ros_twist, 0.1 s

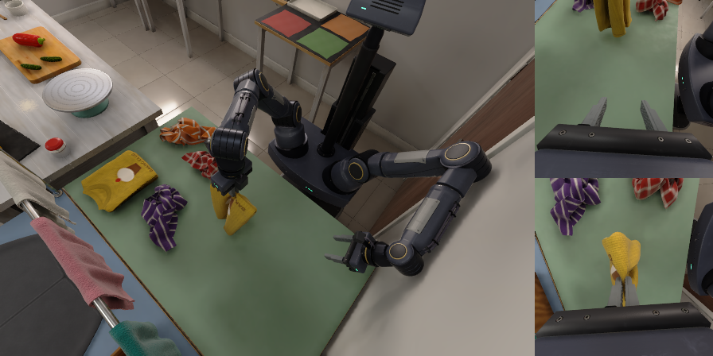R 534 -54 1068, 0 1 -100, -100 0 0, 4. L 420 273 948, 11 -63 -77, -99 -17 0, 60. Base. Camera 770 220 1747, -43 -29 -86, -65 75 7

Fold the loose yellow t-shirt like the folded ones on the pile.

right_twist: {linear: {x: -0.002, y: 0.007, z: 0.000}, angular: {x: 0.00, y: 0.00, z: 0.00}}
right_gripper: {position: 0.003}
left_twist: {linear: {x: 0.000, y: 0.000, z: 0.000}, angular: {x: 0.00, y: 0.00, z: 0.00}}
left_gripper: {position: 0.060}
cmd_vel: {linear: {x: 0.000, y: 0.003}, angular: {z: 0.00}}
